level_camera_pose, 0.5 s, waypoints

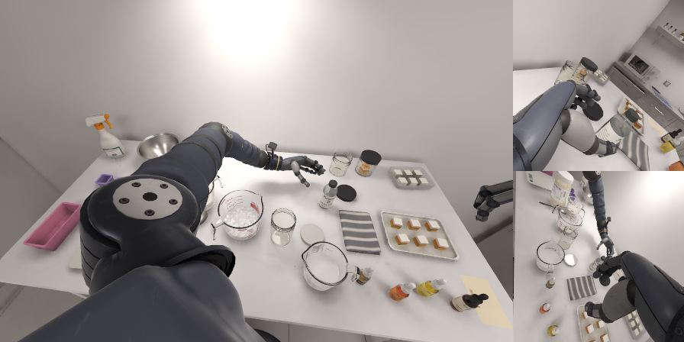R 428 319 180, -6 100 1, -69 -4 72, 43, tips 15 18 125, 24 76 125, 6 76 125, -10 40 66, -22 39 60. L 220 584 530, 68 27 -69, -72 6 -69, 78, tips 15 0 125, 21 -93 126, 4 -93 126, -13 -94 122, -28 -94 107. Camera 1577, 0 72 69, 100 0 0
R607580295494600501431496572043t500500500i500500500m500500500r500500500l500500500 L555646383568527431428506431078t500500500i500500500m500500500r500500500l500500500

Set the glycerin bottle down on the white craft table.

Rl501500499 L548633389568526431428506431078t500499500
